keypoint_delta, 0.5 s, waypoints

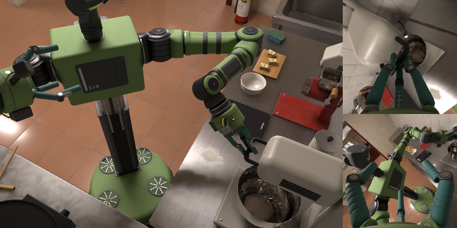R -236 469 472, 67 29 68, 70 4 -71, 102. L 232 760 443, 58 59 -57, -80 27 -54, 19. Camera 2020, 0 79 61, 100 0 0

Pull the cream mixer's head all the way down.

R501500499499500499499500499 L499571499514499512486508493
